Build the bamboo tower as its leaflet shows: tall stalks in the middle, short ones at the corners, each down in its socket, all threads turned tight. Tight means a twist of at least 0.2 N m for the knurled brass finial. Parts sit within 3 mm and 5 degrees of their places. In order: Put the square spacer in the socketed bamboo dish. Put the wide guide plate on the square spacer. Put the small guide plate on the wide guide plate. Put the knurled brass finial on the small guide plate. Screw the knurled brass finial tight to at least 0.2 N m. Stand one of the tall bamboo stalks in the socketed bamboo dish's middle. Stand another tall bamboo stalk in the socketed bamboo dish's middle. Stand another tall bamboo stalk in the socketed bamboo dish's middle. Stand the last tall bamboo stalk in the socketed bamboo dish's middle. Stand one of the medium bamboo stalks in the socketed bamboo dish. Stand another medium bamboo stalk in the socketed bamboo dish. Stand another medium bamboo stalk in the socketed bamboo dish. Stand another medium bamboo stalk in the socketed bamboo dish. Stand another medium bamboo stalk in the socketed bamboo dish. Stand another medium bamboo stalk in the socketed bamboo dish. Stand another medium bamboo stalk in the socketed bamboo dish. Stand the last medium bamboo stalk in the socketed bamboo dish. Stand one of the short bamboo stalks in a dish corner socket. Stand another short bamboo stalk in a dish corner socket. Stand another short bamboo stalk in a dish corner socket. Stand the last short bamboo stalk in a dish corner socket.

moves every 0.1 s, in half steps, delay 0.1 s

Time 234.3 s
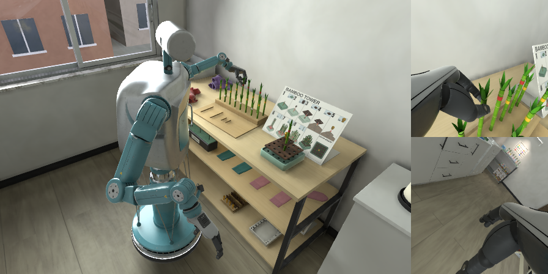C535 R509706382500600499573500431096t515488623i521606624m504606625e426683420 L568669656527571435408500462000t515462624i516440625m507456572e472651644

Lm500500497e525540479
Lt501491497m500500497e530540476
Lm500500497e533538476
Le537536474
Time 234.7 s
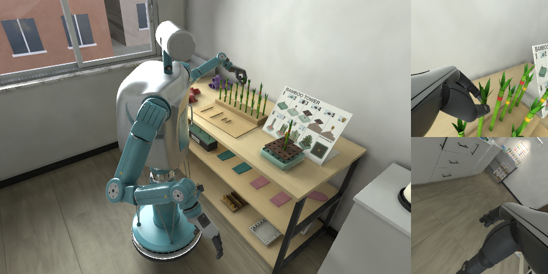C535 R509706382500600499573500431096t515488623i521606624m504606625e426683420 L568669656527571435408500462000t515462624i516440625m507456569e476658640

Lm500500497e541532472
Le544528472
Lm500500497e547524471
Le547520471
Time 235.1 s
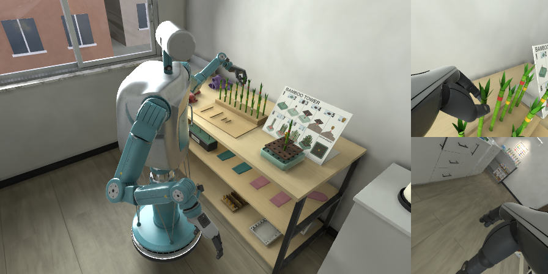C535 R509706382500600499573500431096t515488623i521606624m504606625e427683420 L568670656527570435408500462000t515462624i516440625m507456566e485665634

Le550514471
L500498500502500501500m500499498e550510471
L501490498e539502481
L501476498e521492497
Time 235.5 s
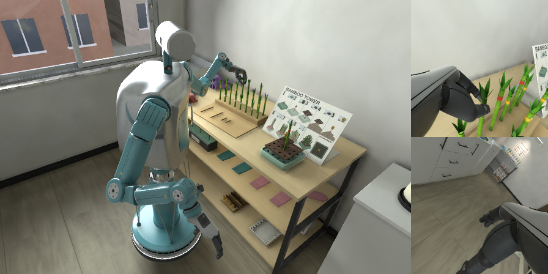C535 R509706382500600499573500431096t515488623i521606624m504606625e427683420 L568669656527571435408500461000t515462624i516440625m507455563e495669628

L500456500
L499436502e497470526
L495418496500502500500e481460542
L488404490500504500500e476452545
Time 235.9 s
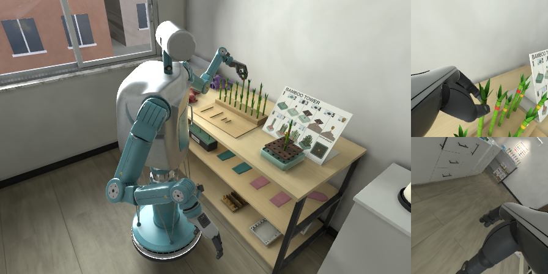C535 R509706382500600499573500431096t515488623i521606624m504606625e426683420 L568659656527571435408500461000t515462624i516440625m507455563e498666630

L483396480500506500500e485448540
L482392472498506499500e500446531
L482394465498508499500
L480396458500508500500
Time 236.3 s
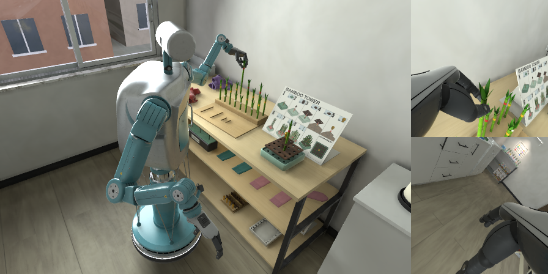C535 R509706382500600499573500431096t515488623i521606624m504606625e427683420 L565637651524571434406500465000t515462624i516440625m507455563e495655638

L487402447500508500500
L499408439498510499500
L513416428497512500500
L525424420497512500500
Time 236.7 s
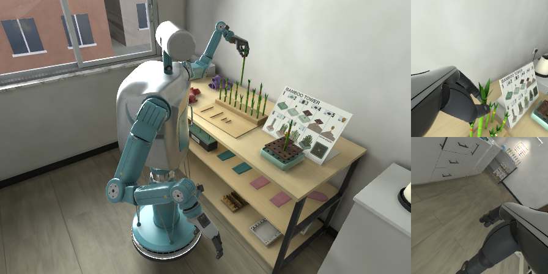C535 R509706382500600499573500431096t515488623i521606624m504606625e427683420 L563616639520571433404500472000t515462624i516440625m507455563e496643642

L528436422498510499500
L528450432498508499500
L528460438498508499500
L528466440497508497500e511462499
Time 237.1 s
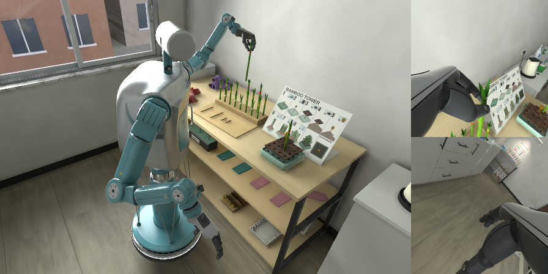C535 R509706382500600499573500431096t515488623i521606624m504606625e427683420 L568604623514572432402499479000t515462624i516440625m507455563e496630645

L528466440497508497500e547488481
L533466439498508499500
L536466431500508500500
L542464418498510499500
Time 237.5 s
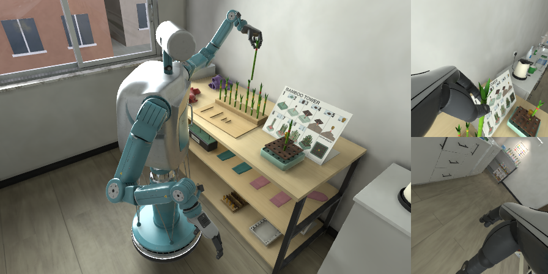C535 R509706382500600499573500431096t515488623i521606624m504606625e427683420 L575597611510571430401499485000t515462624i516440625m507455563e504624642

L548466405500512497500
L552472400501512498500
L550482399500512500500
L550494399498512499500
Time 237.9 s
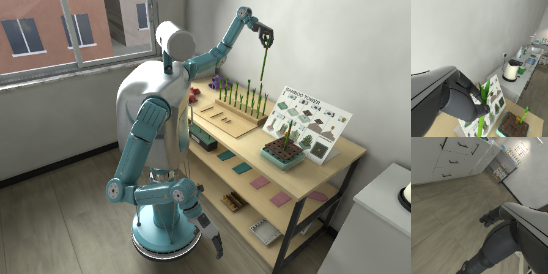C535 R509706382500600499573500431096t515488623i521606624m504606625e427683420 L585590591504571430400499493000t515462624i516440625m507455563e521620631

L550510399498512499500e544496450
L547522399498512499500e537500455
L545534402498512499500
L542546405498512499500
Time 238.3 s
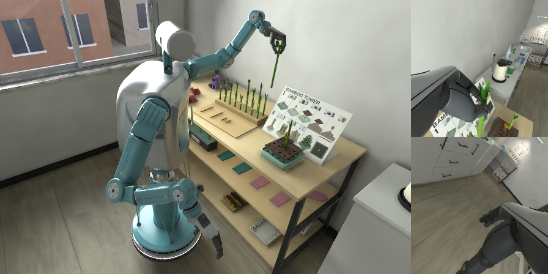C535 R509706382500600499573500431096t515488623i521606624m504606625e427683420 L595593569498571429400499503000t515462624i516440625m507455563e531618620

L541556409500512500500
L540560414500510500500
L542564415500508500500
L542566418498508499500
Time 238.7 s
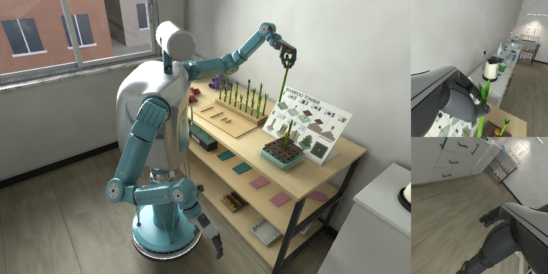C535 R509706382500600499573500431096t515488623i521606624m504606625e427683420 L604605550491571430401499511000t515462624i516440625m507455563e538623610

L545570420498508499500
L545572423498508499500
L541574428500506500500
L536576431500506500500
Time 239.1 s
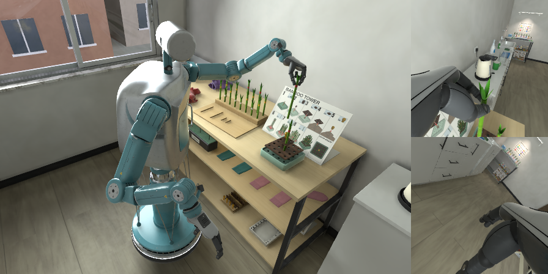C535 R509706382500600499573500431096t515488623i521606624m504606625e427683420 L613620533487570430402499518000t515462624i516440625m507455563e542629599

L527574442501506498500
L515566453
L506552468498502499500
L499536479
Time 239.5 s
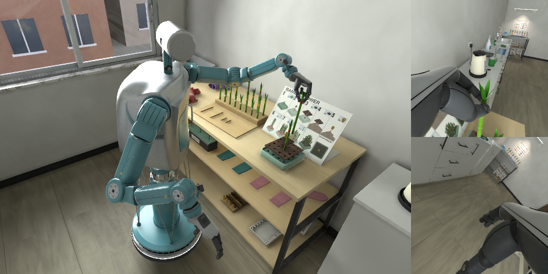C535 R509706382500600499573500431096t515488623i521606624m504606625e427683420 L618635522485571431402499521000t515462624i516440625m507455563e544634589

L497522487
L499514494
L500508500
L500506500
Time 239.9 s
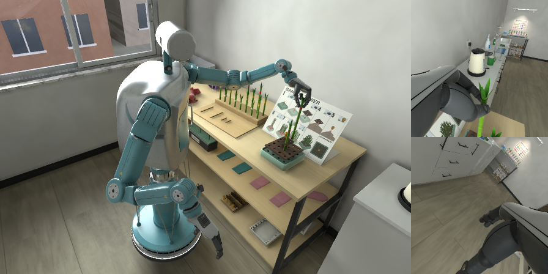C535 R509706382500600499573500431096t515488623i521606624m504606625e427683420 L618639520484570431402500522000t515462624i516440625m507455563e544638588

L500504500
hold
hold
hold
L494504501501500498500
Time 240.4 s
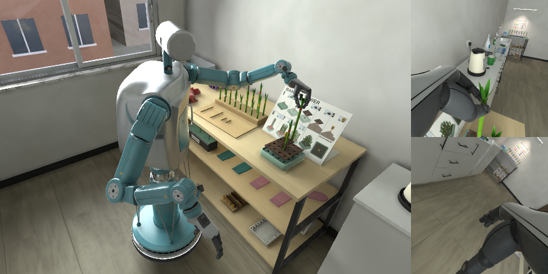C535 R509706382500600499573500431096t515488623i521606624m504606625e427683420 L618640520485570431402500522000t515462624i516440625m507455563e543639588

L492506501503500497500
L490506500503500497500
L493506499503500497500
L497508500t502491498i501510497
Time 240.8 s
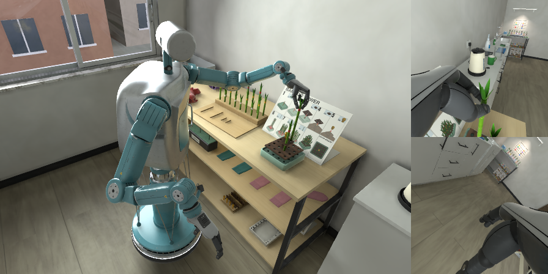C535 R509706382500600499573500431096t515488623i521606624m504606625e427683420 L616641520486572432402501522000t515462624i516440625m507455563e543640589

L499508502
L499506502
L500506500
L500506500
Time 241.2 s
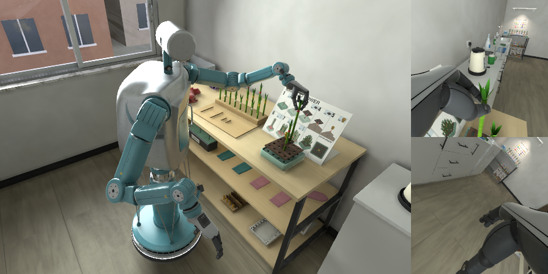C535 R509706382500600499573500431096t515488623i521606624m504606625e427683420 L616643520486572432402502522000t516462625i516441625m507455562e542641590

L500506500
L500500500
hold
hold
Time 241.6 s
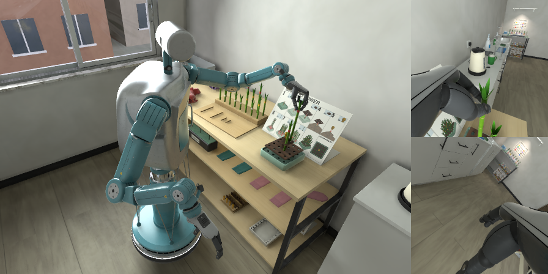C535 R508706382500600499573500431096t515488623i521606624m504606625e427683420 L616643520486572432402502522000t517462625i516441625m507455562e542642590

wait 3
L500490500
L500482500t500490496
hold
L500496500
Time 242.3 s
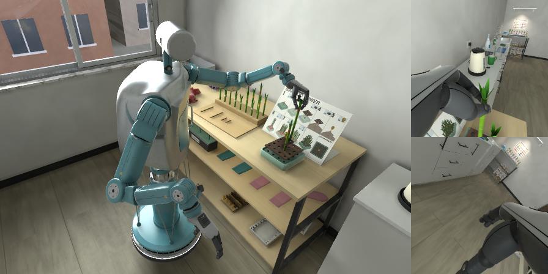C535 R509706382500600499573500431096t515488623i521606624m504606625e427683420 L616641520486572432402502522000t516462625i516441625m507455562e543641590

hold
hold
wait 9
Lt500491497
L501500498500500497500
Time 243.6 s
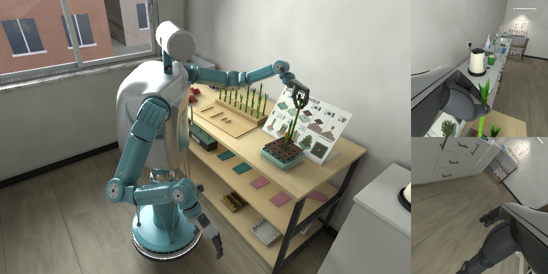C535 R509706382500600499573500431096t515488623i521606624m504606625e427683420 L616641520486572432402502522000t516462624i516441625m507455562e543640590

L501502498
L501504498500500497500
L500504500
L500506500
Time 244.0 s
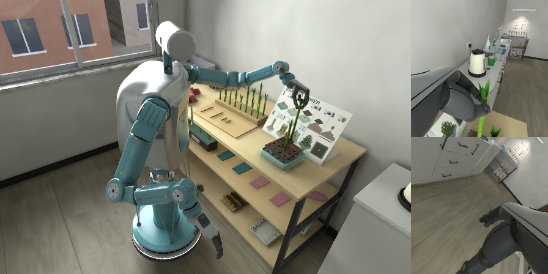C535 R509706382500600499573500431096t515488623i521606624m504606625e427683420 L616641519487572432402503522000t516462624i516441625m507455562e543641590

L500506500
L500508500
L500506500
L502506501
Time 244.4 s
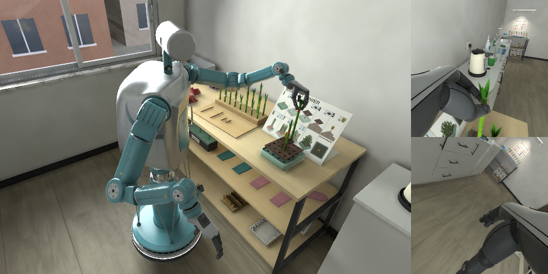C535 R509706382500600499573500431096t515488623i521606624m504606625e427683420 L616642519488572432402504522000t516462624i516441625m507455562e542642590

L500506500
L500506500
L500506500
L500508500
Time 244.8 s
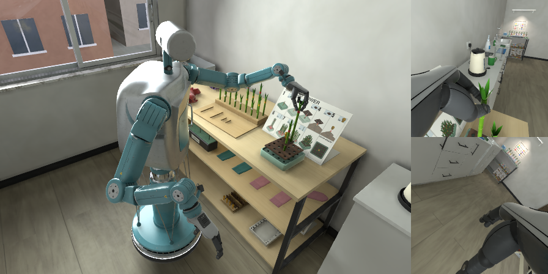C535 R509706382500600499573500431096t515488623i521606624m504606625e427683420 L616644519488572432402504522000t516462624i516441625m507455562e542642590

L500512500
L500512500
L500512500
L500510500
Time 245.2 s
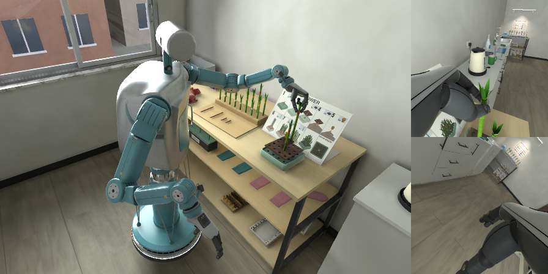C535 R509706382500600499573500431096t515488623i521606624m504606625e427683420 L616646519488572432402504522000t516462624i516441625m507455562e542644590

L500512500
L500512500
L500512500
L500512500
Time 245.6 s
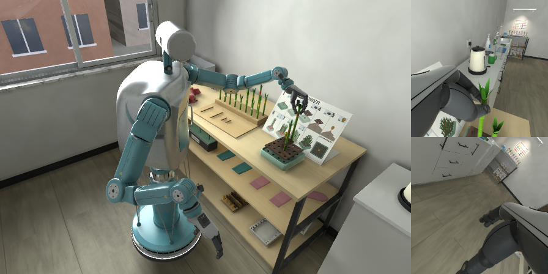C535 R509706382500600499573500431096t515488623i521606624m504606625e427683420 L616648520488572432402504522000t516462624i516441625m507455562e541645591

L500512500
L500510500
L499510502
L499512502
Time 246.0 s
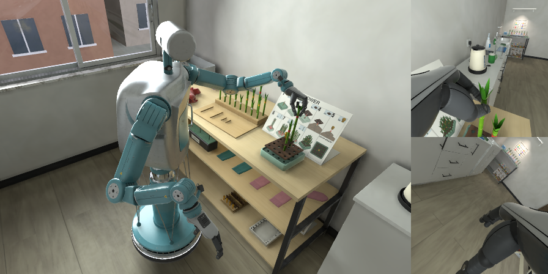C535 R509706382500600499573500431096t515488623i521606624m504606625e427683420 L616651519488572432402504522000t516462624i516441625m507455562e541646591

L500512500
L500512500
L500512500
L500512500
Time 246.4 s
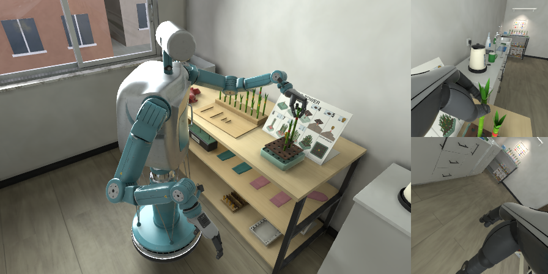C535 R509706382500600499573500431096t515488623i521606624m504606625e427683420 L616653520488572432402504522000t516462624i516441625m507455562e540648591

L502512501
L500512500
L500512500
L500512500
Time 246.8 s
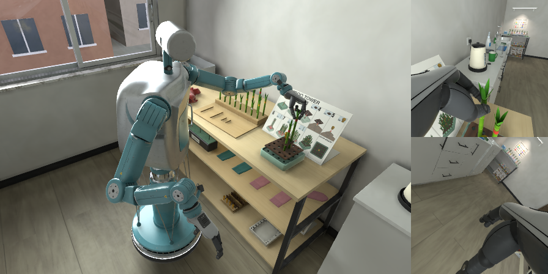C535 R509706382500600499573500431096t515488623i521606624m504606625e427683420 L616656520488572432402504522000t516462624i516441625m507455562e540649591

L500512500
L500510500
L500510500
L500512500
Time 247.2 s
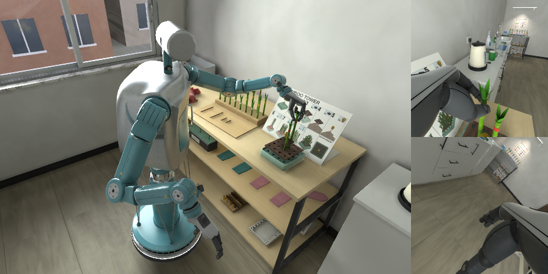C535 R509706382500600499573500431096t515488623i521606624m504606625e427683420 L616658520488572432402504522000t516462624i516441625m507455562e539650591

L500512500t499491497
L500512500
L500512500
L500512500
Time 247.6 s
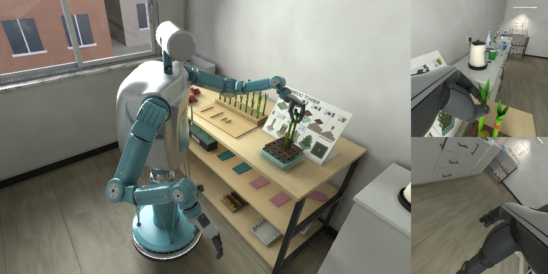C535 R509706382500600499573500431096t515488623i521606624m504606625e427683420 L616661520488572432402504522000t515462624i516441625m507455562e539651591

L500512500
L500512500
L500510500
L500510500
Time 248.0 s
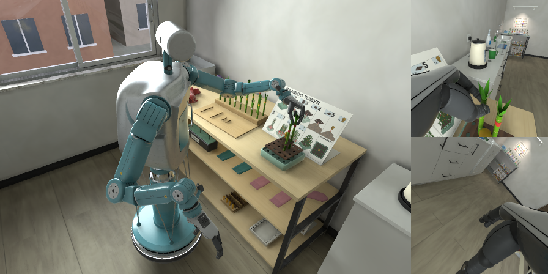C535 R509706382500600499573500431096t515488623i521606624m504606625e427683420 L616663520488572432402504522000t515462624i516441625m507455562e538653591

L499512502
L500512503498500499500
L500512503
L500512503
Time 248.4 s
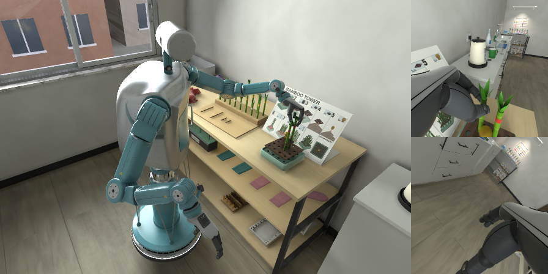C535 R509706382500600499573500431096t515488623i521606624m504606625e427683420 L616666520488572432402504522000t515462624i516441625m507455562e537654591

L502512501
L502512501499500502500
L500510500
L499506502
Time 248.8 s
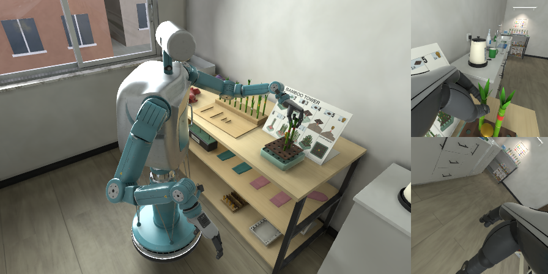C535 R509706382500600499573500431096t515488623i521606624m504606625e427683420 L617668520488572431402504522000t515462624i516441625m507455562e537655591

hold
hold
L500500500
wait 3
Lt501492497i502510496
hold
Lt501494499i501507498
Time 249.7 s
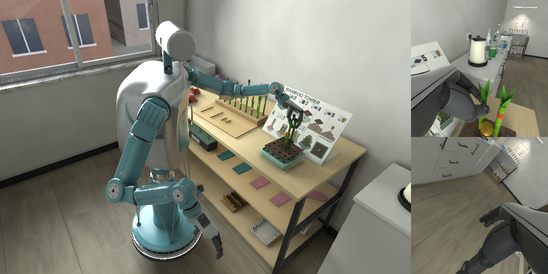C535 R509706382500600499573500431096t515488623i521606624m504606625e427683420 L616669521487571431402504522000t515462624i516441625m507455562e537655591

Lt500498500i500501500
Lt499500500i499499500
Lt500501500i500499500
Lt500502500i500498500
Lt500503500i500498500
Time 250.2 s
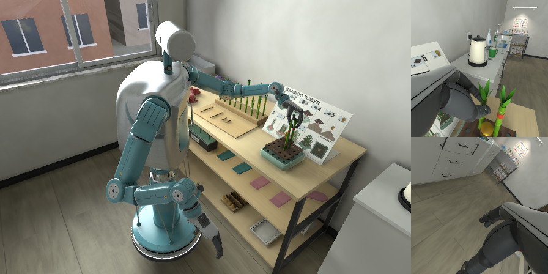C535 R509706382500600499573500431096t515488623i521606624m504606625e427683420 L616669521487571431402504522002t515464624i515439625m507455562e537655591

Lt500508500i500494500m500500502
Lm500503504
Li499498500m499501507
hold
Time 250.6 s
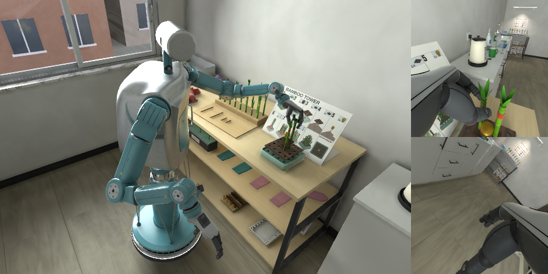C535 R509706382500600499573500431096t515488623i521606624m504606625e427683420 L616669521487571431402504522010t515470625i516434625m507456564e537656591

L503498503m500500503
L504490511m500500502
L505478525t500501500m500500502
L508466540m500500502
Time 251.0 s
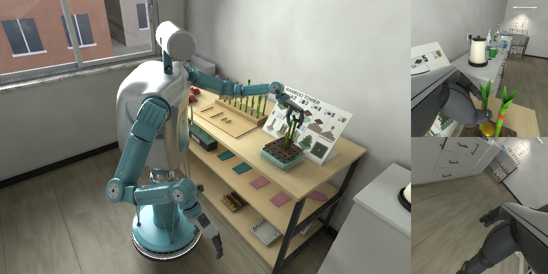C535 R509706382500600499573500431096t515488623i521606624m504606625e427683420 L617668521487571431402504522012t515472624i515434625m506457569e537655591

L505460556498498499500m500500502
L496458574500494500500m500500502
L481464588500492500500m500500502
L471472598500490500500m500500502
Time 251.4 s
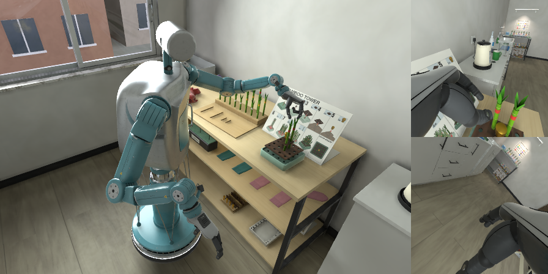C535 R509706381500600499573500431096t515488623i521606624m504606625e427683420 L617660533489571431402504519012t515473624i515434625m506457572e536652598

L464484603499490502500m500499502
L460490602500490503500
L459494603500490503500
L459494603499490502500
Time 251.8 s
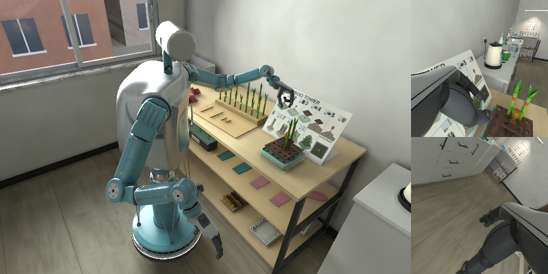C535 R509706382500600499573500431096t515488623i521606624m504606625e426683420 L610656554494571430401504512012t515473624i515434625m507457574e527653614

L460494602499490502500
L461494603499488502500e437480567
L464492603500488503500
L463492604500490503500
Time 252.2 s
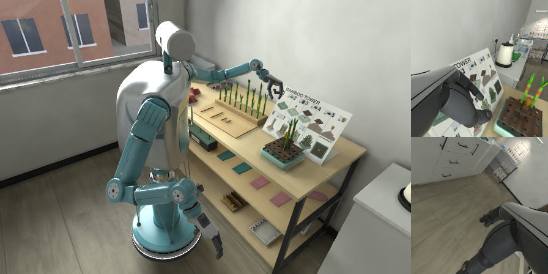C535 R509706382500600500573500431096t515488623i521606624m504606625e426683420 L601655576500571429400503503013t515473624i515434625m507457574e513652629

L466492604499490502500
L465490606500488500500
L461490603502488501500
L460488602500490503500
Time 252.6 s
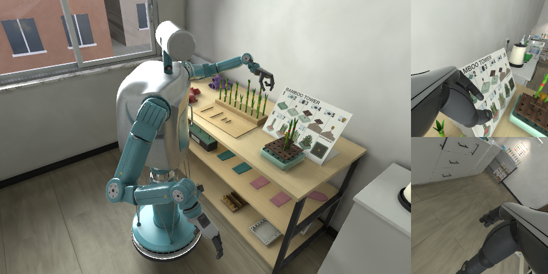C535 R509706382500600500573500431096t515488623i521606624m504606625e426683421 L594653598506571429400503494013t515473624i515434625m507457574e499645640

L461488600499490502500
L463490602499490502500
L463492604500490503500
L465492606500490503500
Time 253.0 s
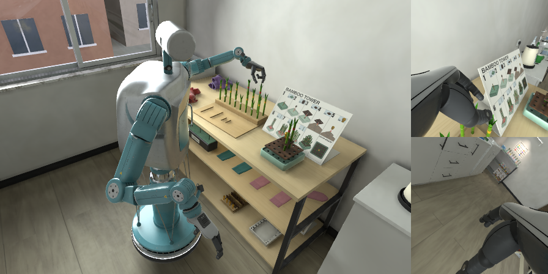C535 R509706382500600500573500431096t515488623i521606624m504606625e426683421 L585650620511570430401502487013t515473624i515434625m507457574e488642645

L465498606502488501500
L466504604502488501500
L468516601500490503500
L474536588500490503500
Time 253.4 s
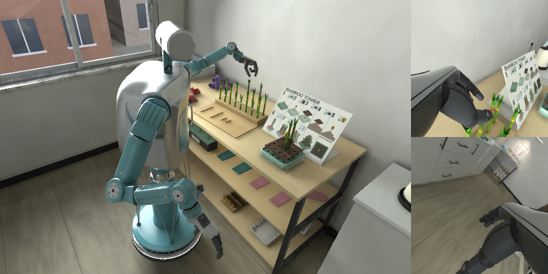C535 R509706382500600500573500431096t515488623i521606624m504606625e426683421 L578649642517571431402502478013t515473624i515434625m507457574e485643645

L482554566499490502500
L491566529499490502500
L500558500
L503542484502496501500
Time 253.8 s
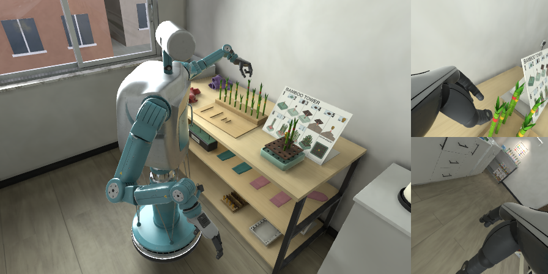C535 R509706382500600499573500431096t515488623i521606624m504606625e426683421 L574658656521570431404501471013t515473624i515434625m507457574e484647644

L504524483
L503510490
hold
hold
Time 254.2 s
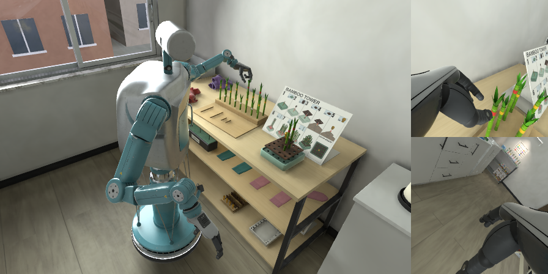C535 R509706382500600499573500431096t515488623i521606624m504606625e426683420 L575664653522570432405500470013t515473624i515434625m507457574e482651643

L504512485
L507524472
L507528470
L506520477
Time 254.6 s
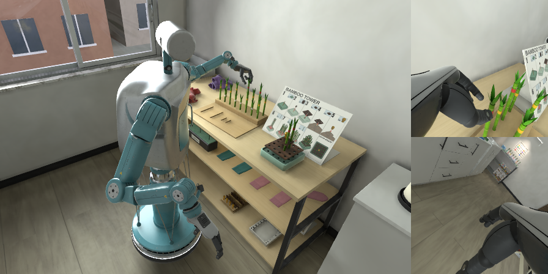C535 R509706382500600499573500431096t515488623i521606624m504606625e426683420 L576667650522570432405500470013t515473624i515434625m507457574e482653642

L504512485
hold
hold
hold
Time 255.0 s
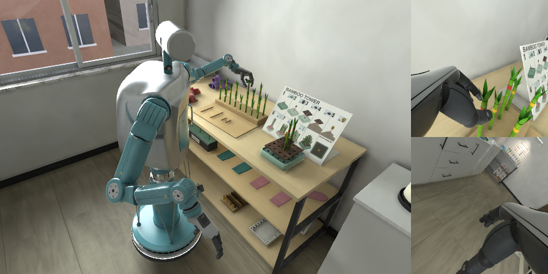C535 R509706382500600499573500431096t515488623i521606624m504606625e426683420 L576670647522570432405500470013t515473624i515434625m507457574e481656641

Lt500495500i500504500
L499500502
Lt500495500i500504500
Lt500495500i500504500
Lt500495500i500504500
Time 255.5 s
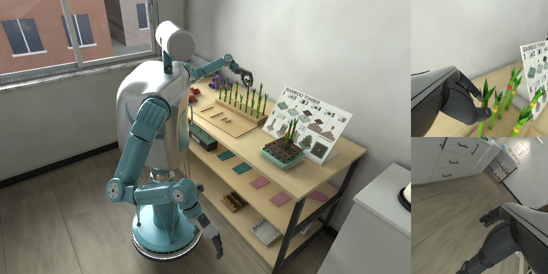C535 R509706382500600499573500431096t515488623i521606624m504606625e426683420 L576670647522570432405500470006t515468624i515438625m507456574e481656641

Lt500495500i500505500
Lt500495500i500505500
Lt500497499i500503499
Lt501493497i501507497m500500498
